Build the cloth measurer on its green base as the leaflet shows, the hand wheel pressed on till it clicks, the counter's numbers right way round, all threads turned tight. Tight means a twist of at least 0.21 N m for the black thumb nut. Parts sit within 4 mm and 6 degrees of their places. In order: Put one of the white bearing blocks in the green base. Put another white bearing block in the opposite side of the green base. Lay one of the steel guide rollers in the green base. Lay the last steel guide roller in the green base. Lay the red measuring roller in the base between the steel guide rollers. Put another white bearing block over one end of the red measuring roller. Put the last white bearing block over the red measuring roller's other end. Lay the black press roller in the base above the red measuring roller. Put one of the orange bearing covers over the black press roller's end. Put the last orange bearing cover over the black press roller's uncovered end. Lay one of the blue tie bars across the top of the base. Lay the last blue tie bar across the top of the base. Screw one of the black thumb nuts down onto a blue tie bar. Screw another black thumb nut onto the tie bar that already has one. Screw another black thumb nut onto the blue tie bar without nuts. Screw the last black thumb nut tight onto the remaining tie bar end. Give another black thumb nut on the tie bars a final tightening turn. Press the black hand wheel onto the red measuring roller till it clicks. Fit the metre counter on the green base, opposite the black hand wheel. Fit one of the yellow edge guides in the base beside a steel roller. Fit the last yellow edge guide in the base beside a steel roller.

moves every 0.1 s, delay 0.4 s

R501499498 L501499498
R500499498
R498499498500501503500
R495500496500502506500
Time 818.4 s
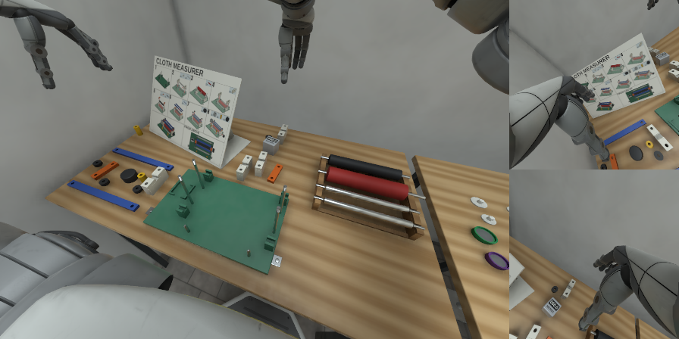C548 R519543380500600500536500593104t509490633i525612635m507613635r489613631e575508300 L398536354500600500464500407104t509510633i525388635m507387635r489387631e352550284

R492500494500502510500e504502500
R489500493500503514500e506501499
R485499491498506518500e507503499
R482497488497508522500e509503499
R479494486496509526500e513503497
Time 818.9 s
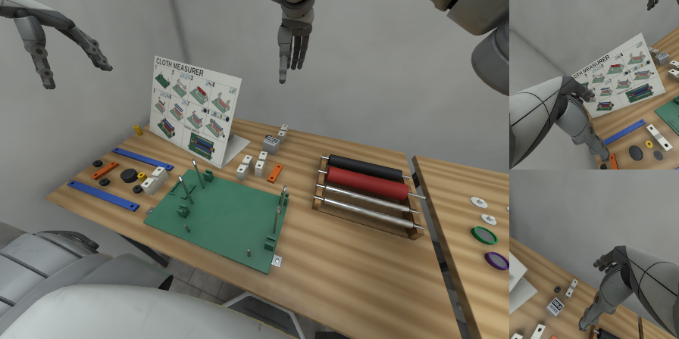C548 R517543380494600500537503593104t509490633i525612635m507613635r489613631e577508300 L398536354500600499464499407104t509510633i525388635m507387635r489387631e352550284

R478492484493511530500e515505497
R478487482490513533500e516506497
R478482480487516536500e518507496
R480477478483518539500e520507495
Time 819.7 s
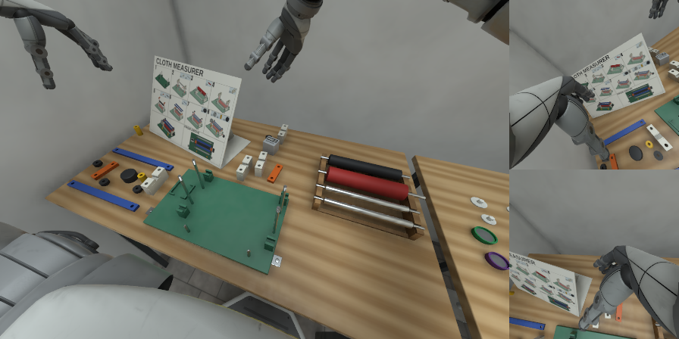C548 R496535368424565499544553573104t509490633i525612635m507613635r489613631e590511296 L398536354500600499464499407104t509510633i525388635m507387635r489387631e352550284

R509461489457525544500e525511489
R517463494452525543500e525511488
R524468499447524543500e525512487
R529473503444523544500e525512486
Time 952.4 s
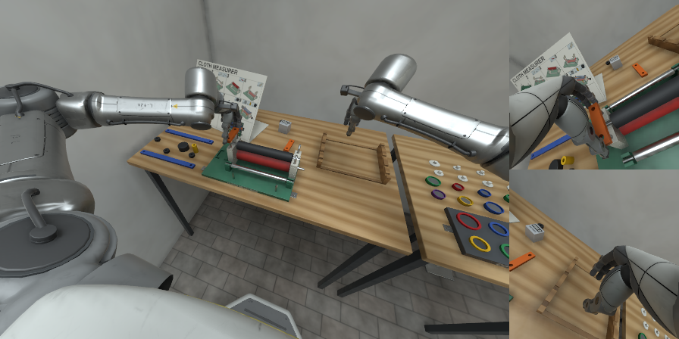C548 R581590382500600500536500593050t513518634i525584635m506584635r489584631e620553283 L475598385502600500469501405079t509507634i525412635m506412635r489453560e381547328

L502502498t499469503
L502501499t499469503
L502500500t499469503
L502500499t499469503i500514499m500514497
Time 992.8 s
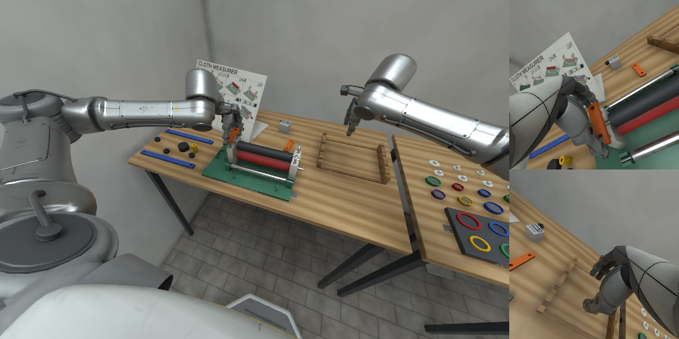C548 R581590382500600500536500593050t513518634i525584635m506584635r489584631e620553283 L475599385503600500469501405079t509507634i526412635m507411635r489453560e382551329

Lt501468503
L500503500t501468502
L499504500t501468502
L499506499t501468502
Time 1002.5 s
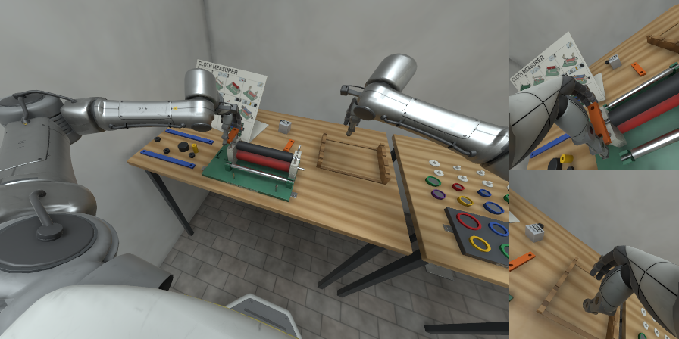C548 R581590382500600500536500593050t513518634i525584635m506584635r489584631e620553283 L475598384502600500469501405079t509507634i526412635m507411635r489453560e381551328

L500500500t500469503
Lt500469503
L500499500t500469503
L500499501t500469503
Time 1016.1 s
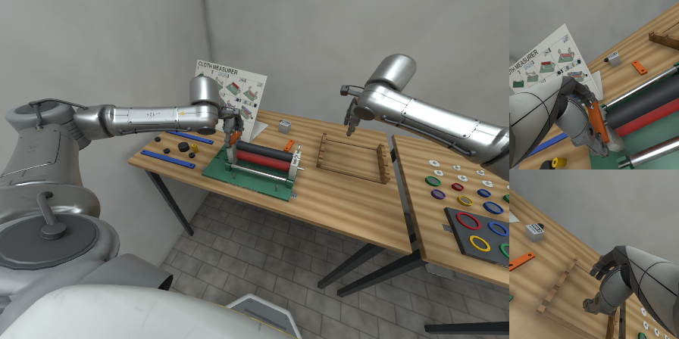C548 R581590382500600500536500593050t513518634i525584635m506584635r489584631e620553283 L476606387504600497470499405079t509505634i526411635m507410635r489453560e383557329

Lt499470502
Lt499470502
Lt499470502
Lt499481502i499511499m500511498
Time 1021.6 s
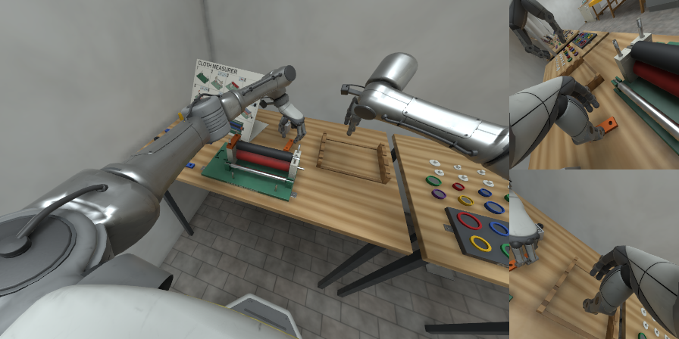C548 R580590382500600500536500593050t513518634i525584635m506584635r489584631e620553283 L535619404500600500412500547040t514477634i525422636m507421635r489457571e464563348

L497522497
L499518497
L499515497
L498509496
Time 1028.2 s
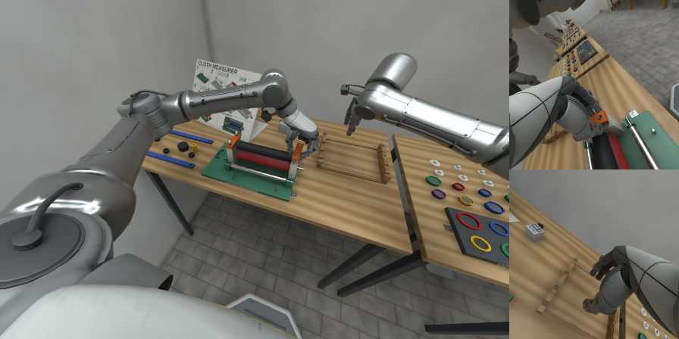C548 R581590382500600500536500593050t513518634i525584635m506584635r489584631e620553283 L533601357499600500405499531018t515471635i526438635m508436635r488454560e425561349

L500499499t504467489
Lt504467489
Lt504468489
L499499498t504468489
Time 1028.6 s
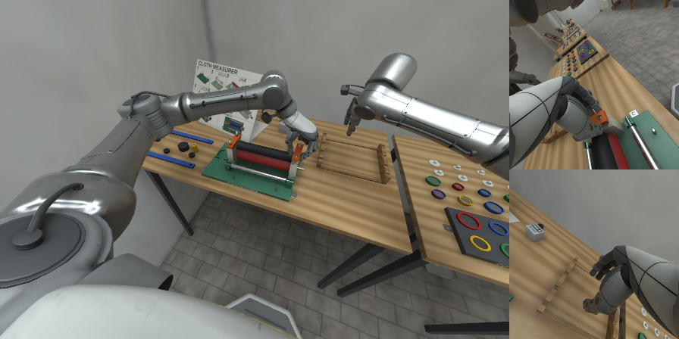C548 R581590382500600500536500593050t513518634i525584635m506584635r489584631e620553283 L533602357500600501405500530018t515472635i526439635m508437634r488454560e425562349

Lt504468489
L500499499500501500500t504468489
Lt504468489
L499500499t504468489
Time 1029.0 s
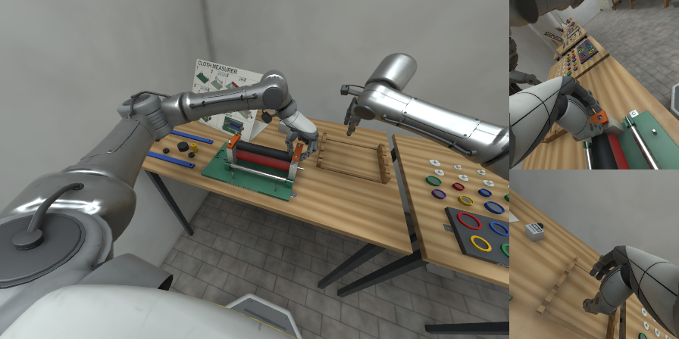C548 R581590382500600500536500593050t513518634i525584635m506584635r489584631e620553283 L533601357499600500405499530018t515471635i526438635m508437635r488454560e425561348

Lt504468489
L500500498t504468489
Lt504468489
L501500498t504468489
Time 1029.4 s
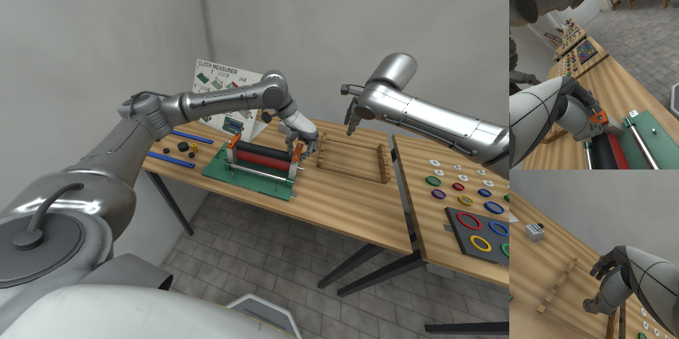C548 R581590382500600500536500593050t513518634i525584635m506584635r489584631e620553283 L533601357499600500405499530018t515471635i526438635m508437635r488454560e425561349

Lt504468489
L500501499t504468489
Lt504468489
Lt504468489
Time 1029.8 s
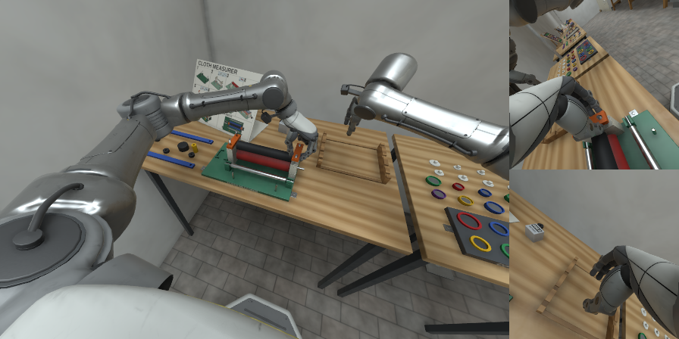C548 R581590382500600500536500593050t513518634i525584635m506584635r489584631e620553283 L533602357499600500405499531018t515471635i526438635m508437635r488454560e425561349

L499501499t504468489
L499504499t504468489
L500505499t504468489
L500505499t504468489
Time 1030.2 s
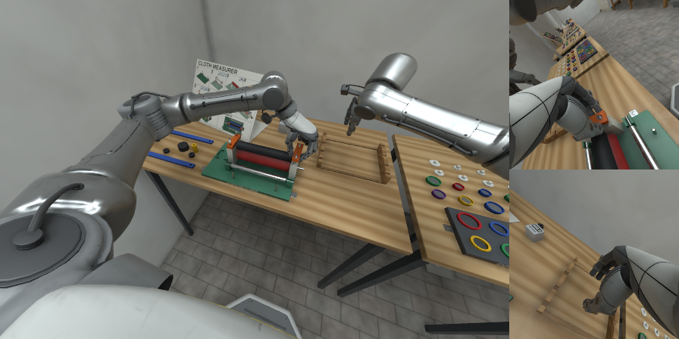C548 R581590382500600500536500593050t513518634i525584635m506584635r489584631e620553283 L533602357499600500405499530018t515471635i526438635m508437635r488454560e425562349

L500504499t504468489
L500504498t504468489
L500505498t504468489
L500505498t504468489
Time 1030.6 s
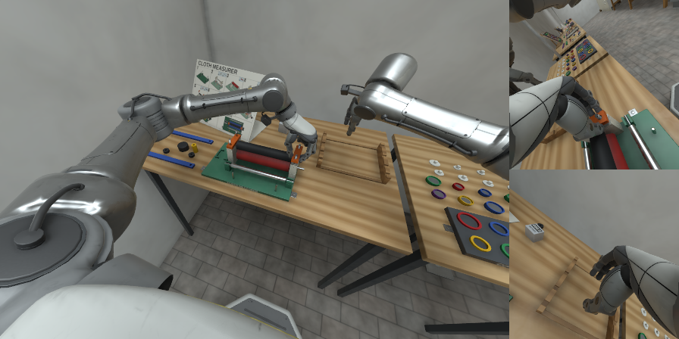C548 R581590382500600500536500593050t513518634i525584635m506584635r489584631e620553283 L533604357499600500405499530018t515471635i526438635m508437635r488454560e425563348

L500503499t504468489
Lt504468489
Lt504468489
Lt504468489
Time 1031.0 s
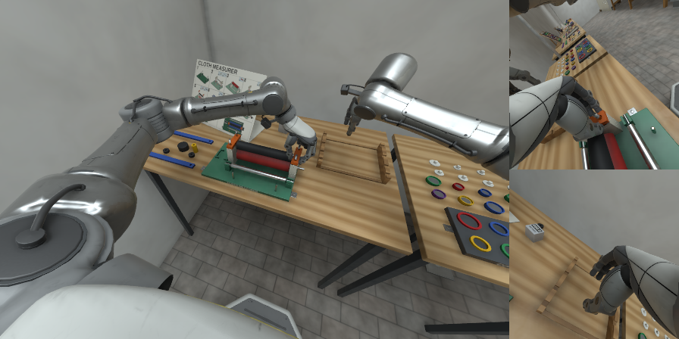C548 R581590382500600500536500593050t513518634i525584635m506584635r489584631e620553283 L533606357499600500405499530018t515471635i526438635m508437635r488454560e425564348

L500499499t504468489
Lt504468489
Lt504468489m498514493
Lt504468489
Lt504469490i497514495m498513494
Lt501485497i498507498m500506498
Lt500501500i500500499m501500500
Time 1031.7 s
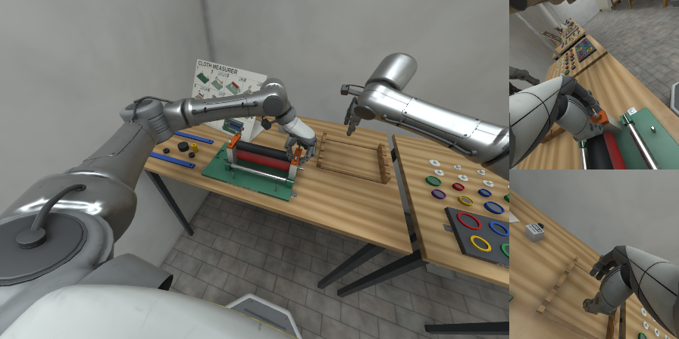C548 R581590382500600500536500593050t513518634i525584635m506584635r489584631e620553283 L533606357499600500405499530018t515471635i526438635m507437635r488454560e425564348

Li500499500m501500500
Lm500499500
Lt500500499i500499500
Lt500501500i500499500m500498500
Lt499504499i500494499m500494499r500501501
Lt499506500i500489500m500489500r500502505
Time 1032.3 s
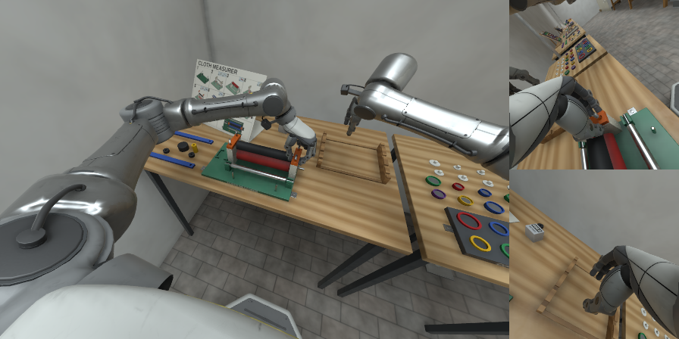C548 R581590382500600500536500593050t513518634i525584635m506584635r489584631e620553283 L533606357499600500405499530022t514474635i527436636m508435635r488454560e425564348

Lt499509499i499487500m500488500r501501506
Lm500493500r501501506
Lt499505500r500501506
Lr500501505
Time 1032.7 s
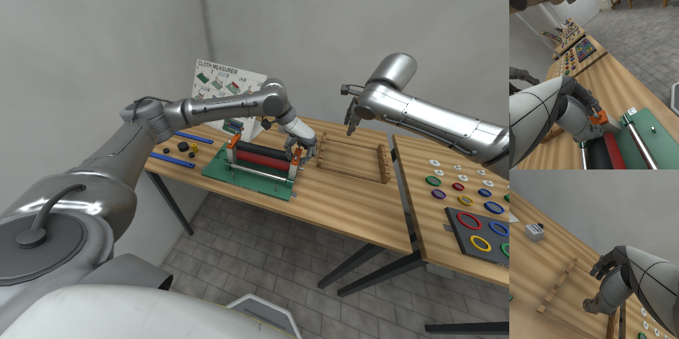C548 R581590382500600500536500593050t513518634i525584635m506584635r489584631e620553283 L533607357499600500405499530027t514475634i527433635m507431635r488454561e425564348

L500491499t500501500
L499478499
L499471498t500497500
L500473498t501495500
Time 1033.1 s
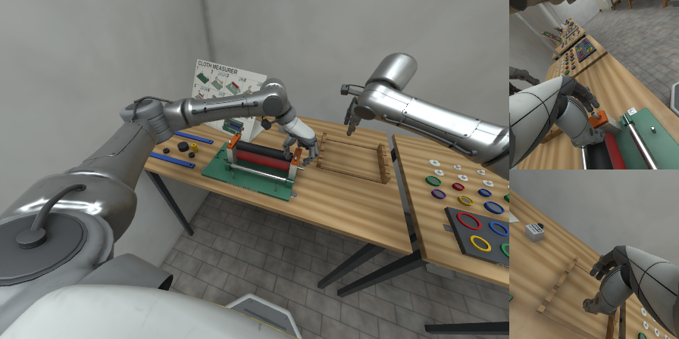C548 R581590382500600500536500593050t513518634i525584635m506584635r489584631e620553283 L533607357499600500405499530045t513482634i526421635m507422635r489456569e425564348

L500481499
Lt501497500
hold
hold
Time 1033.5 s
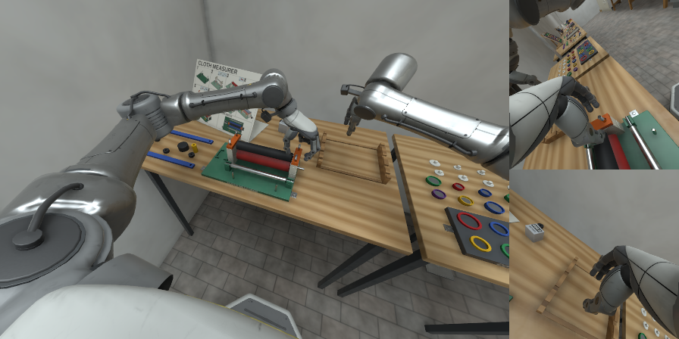C548 R581590382500600500536500593050t513518634i525584635m506584635r489584631e620553283 L533598357499600500405499531044t513482634i526421635m507422635r489456571e425559349

hold
L500499498
hold
hold
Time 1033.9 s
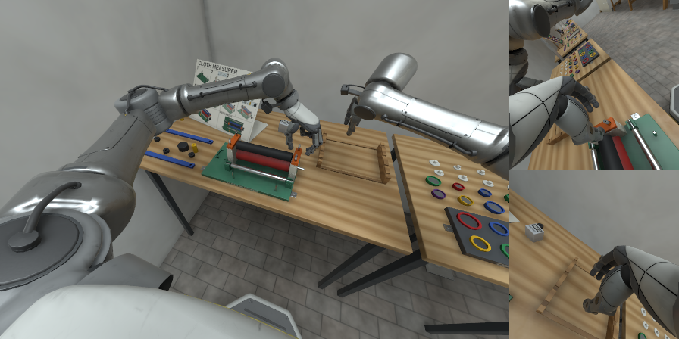C548 R581590382500600500536500593050t513518634i525584635m506584635r489584631e620553283 L533595357499600500405499531040t514478634i526421635m507422635r489456571e425558349

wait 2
Lt499504501i499494501m499505497
Lt498514502i497483502m498521484
Lt496525501i495473501m498528466
Lt496526499i494474498m500523458
Lt498518497i494485496m501508469
Li496494498m501501483
Lm501501491
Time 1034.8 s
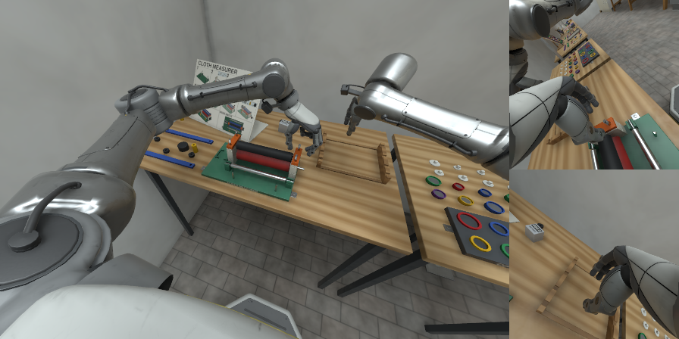C548 R581590382500600500536500593050t513518634i525584635m506584635r489584631e620553283 L533594357499600500405499531048t512487635i524409637m506437624r489456571e426558349

Lm500501495
hold
L497496500500499500500t501495501i500502501m500500499
L490486504500495500500t501492501i499505501
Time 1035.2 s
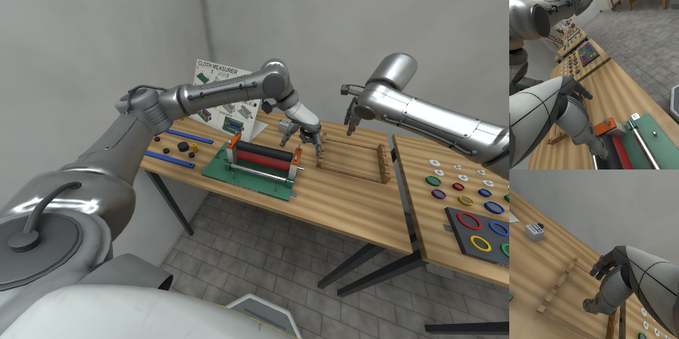C548 R581590382500600500536500593050t513518634i525584635m506584635r489584631e620553283 L533595357499600500405499531074t509509633i517387634m506452584r489456571e425558349

L480477510500490500500t502490501i500509501
L467478517500487500500t502490500i500509500
L458486523500486500500t502490499i500505499
L454493526500485500500t502490496i500503498e462491487
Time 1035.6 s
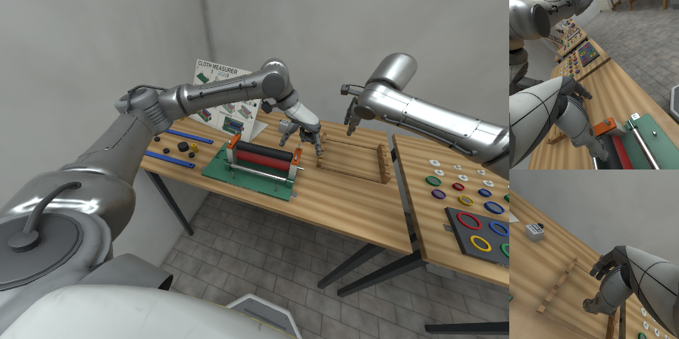C548 R581590382500600500536500593050t513518634i525584635m506584635r489584631e620553283 L532593357499600500404499529070t509507634i517389635m507453580r489456571e423557349

L453498527500486500500t502490493i499504499
L454499527501486500500t503490490i500507496
L454500526500486500500t502491492i500510493
L454499526500486500500t502491495i500510490
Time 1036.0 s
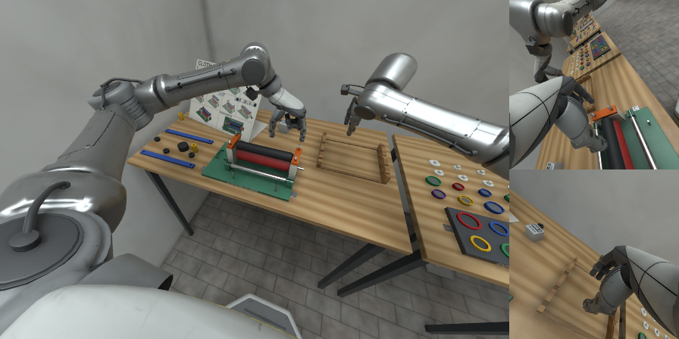C548 R581590382500600500536500593050t513518634i525584635m506584635r489584631e620553283 L517586366500600500400500510050t511493633i516402636m507453580r489456571e408552344

L454499526500487501500t501493499i500509492
L454499526501487501500i501509495
L454499526501486501500t499503503i500501500e481492486
L454499526500486500500t499499501i501507498m500500498r500500498e482492486
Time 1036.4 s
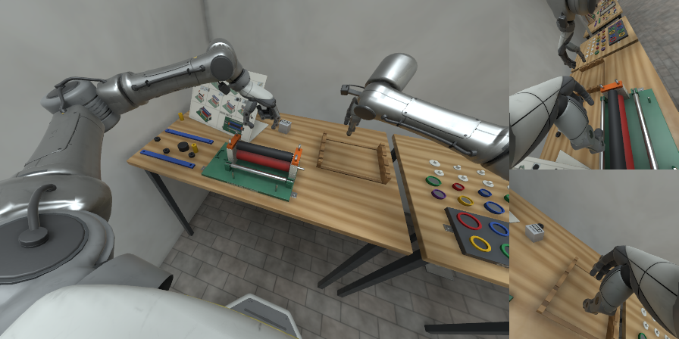C548 R581590382500600500536500593050t513518634i525584635m506584635r489584631e620553283 L496586378500600500401500488031t515480623i516412630m507453580r489456571e393549336

L455499526500487500500t499506500i500503500m500500499r500500501e485493487
L455499526501486501500t500501498m500500501r500500501
L455499526501486501500t500500498m500500501
L454498526500486500500
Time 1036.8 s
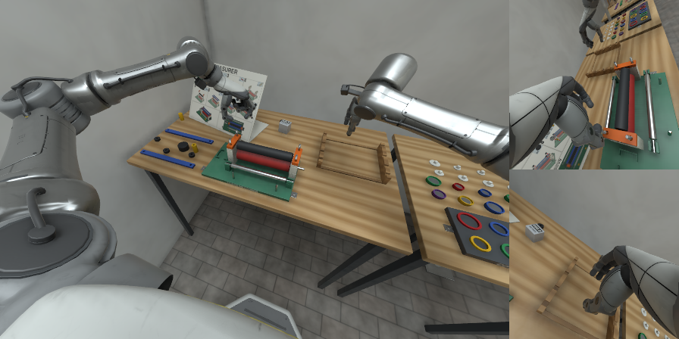C548 R581590382500600500536500593050t513518634i525584635m506584635r489584631e620553283 L476586391500600500405500467025t515478624i517420624m507453580r489456571e382546329

L454499525500486500500t501496500i500501500
L455499526501487501500t500493499i501507498m500500499r500500499
L455499526501487501500t501486497i502514495m500500497r500500497
L455501526501486501500t500499500i500499500m500500501r500501500
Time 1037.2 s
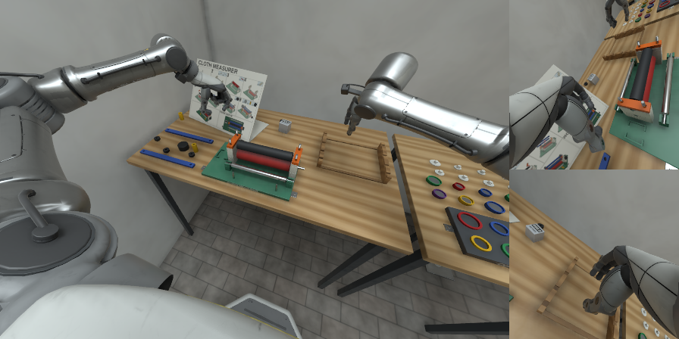C548 R581589382500600500536500593050t513518634i525584635m506584635r489584631e620553283 L456586403500600500414500449024t515478622i517424624m507453580r489456572e377543323

L456506525501485501500r500500501
L460518522500484500500m500500502e501506501
L467530519500484500500e502511503
L475540514501485501500e502517504
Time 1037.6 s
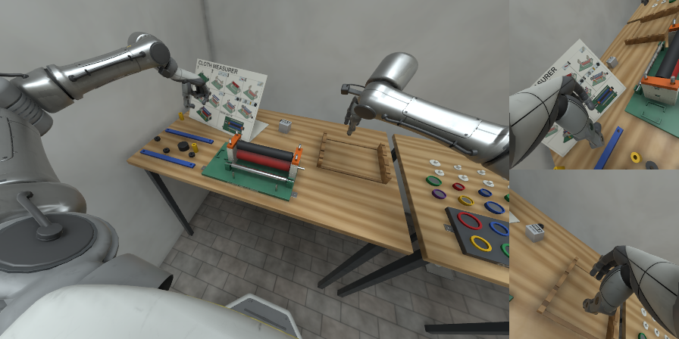C548 R581589382500600500536500593050t513518634i525584635m506584635r489584631e621553283 L435586415500600500427500432009t517468621i519433621m507453578r489456570e375543321

L482547510501485501500e502520504
L486549508501486501500e504522505
L489546506501488501500
L494537503501492500500
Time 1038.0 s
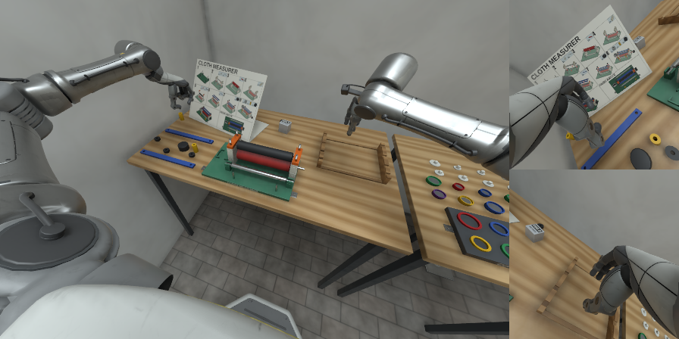C548 R581590382500600500536500593050t513518634i525584635m506584635r489584631e621553283 L419596425501600499445500417019t516474622i517425623m507453580r489457571e374547321

L498526500
L501513499
hold
L502499498
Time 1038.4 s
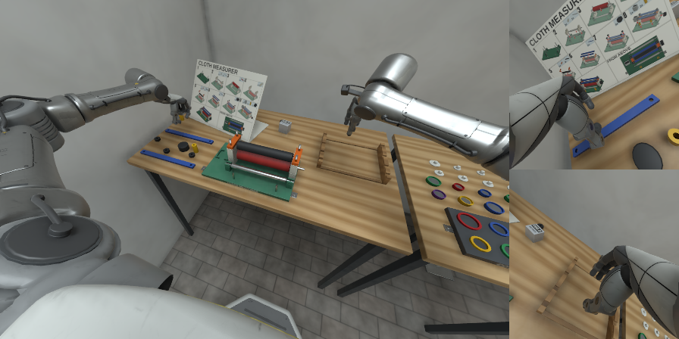C548 R581590382500600500536500593050t513518634i525584635m506584635r489584631e621553283 L412617428500600499462499408019t516474622i517425623m507453580r489456571e375555322

hold
hold
hold
hold
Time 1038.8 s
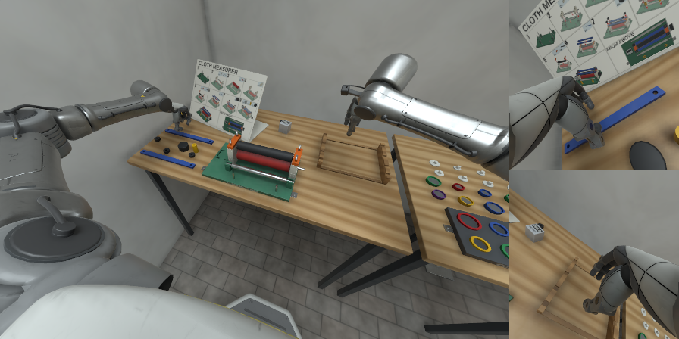C548 R581590382500600500536500593050t513518634i525584635m506584635r489584631e621553283 L412622429500600500463500407019t516474622i517425623m507453580r489456571e375557322

L502498499
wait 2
L500500498500499500500
L501510497
L502520497
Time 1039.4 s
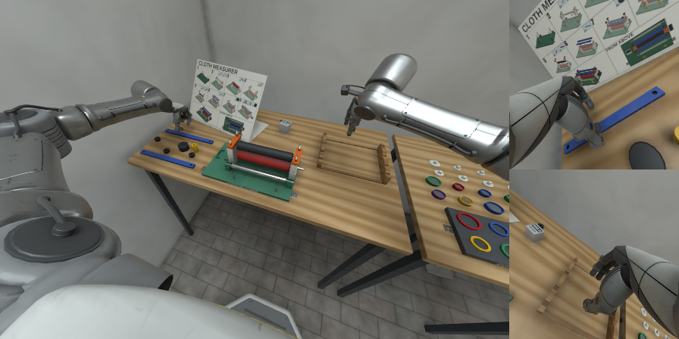C548 R581590382500600500536500593050t513518634i525584635m506584635r489584631e621553283 L412622429500600500463500407019t516474622i517425623m507453580r489456571e375557322

L501523497
L501522498
L501519497
L501515498
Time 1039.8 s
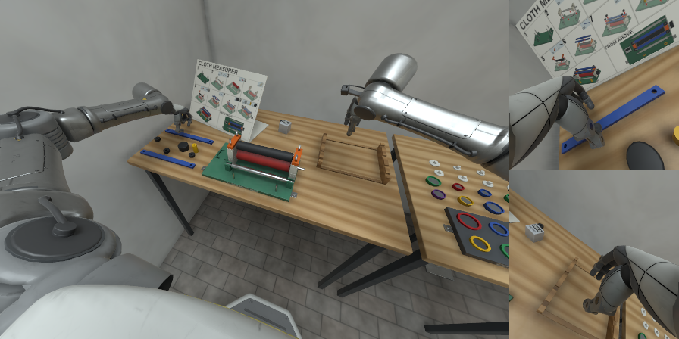C548 R581590382500600500536500593050t513518634i525584635m506584635r489584631e621553283 L412627429500600500463500407019t516474622i517425623m507453580r489456571e376560322

L500507498
hold
Lt500497500i500503501
Lt501495501
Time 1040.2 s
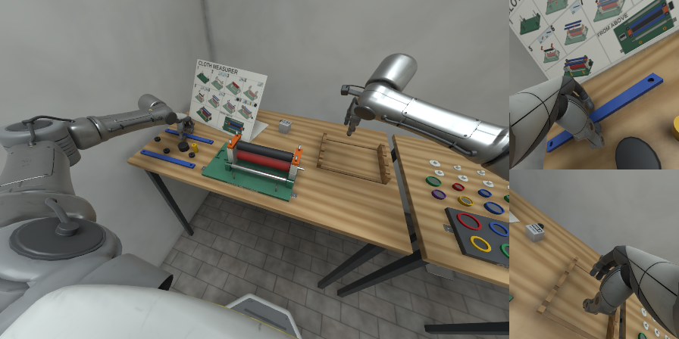C548 R581590382500600500536500593050t513518634i525584635m506584635r489584631e621553283 L412635428500600500464500407019t516474622i517425623m507453580r489456571e377564322

Lt501495500i501504500
L500503498t501495500i501505500
Lt501495500
Li500504501
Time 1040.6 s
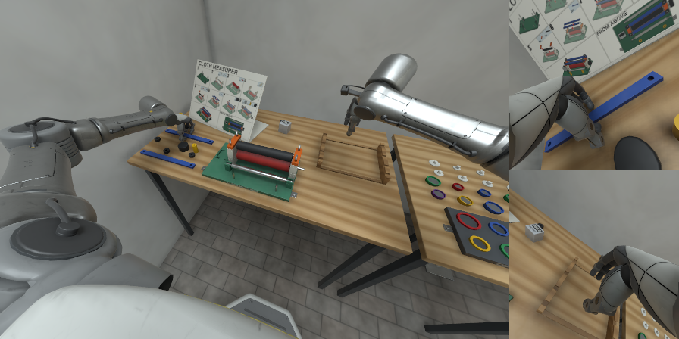C548 R581590382500600500536500593050t513518634i525584635m506584635r489584631e620553283 L412635429500600500464501407016t516472622i517426623m507453580r489456571e377564323

Lt500501500i500504501
hold
Lt500496499i500502499
Lt501490497i501506497m500500497r500500497
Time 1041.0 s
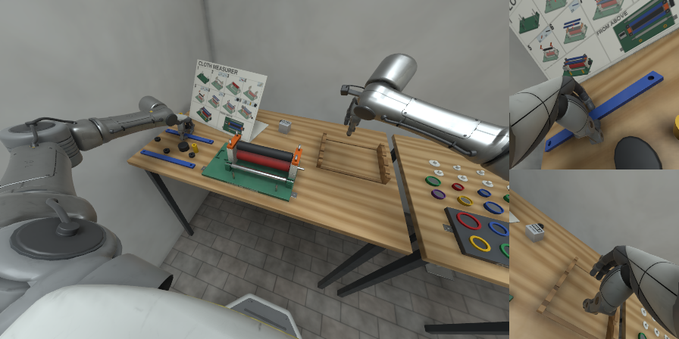C548 R581590382500600500536500593050t513518634i525584635m506584635r489584631e620553283 L412635429500600500464500407009t517467622i518430623m507453580r489456571e377565323

Lt501485496i502511495
Lt501487497i502512496m500500496r500500497
Lt501488497m500500497r500500497
Lt501489497m500500497r500500497
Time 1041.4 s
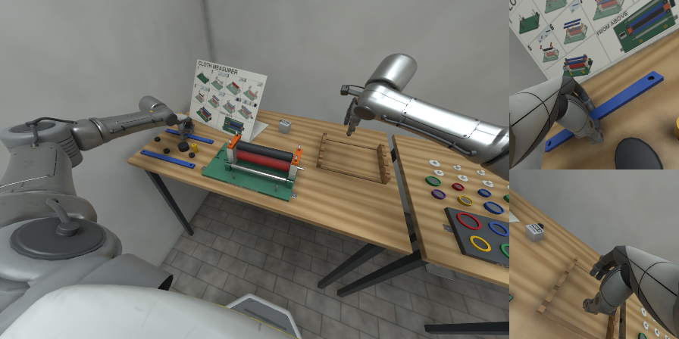C548 R581590382500600500536500593050t513518634i525584635m506584635r489584631e620553283 L412635429500600500464500407007t517466622i518432622m507453579r489456571e377565323

Lt501489496i502511496m500500497r500500497
Lt501488496m500500497r500499497
Lt501488496m500500497r500499497
L501493497t501488496m500500497r500499497
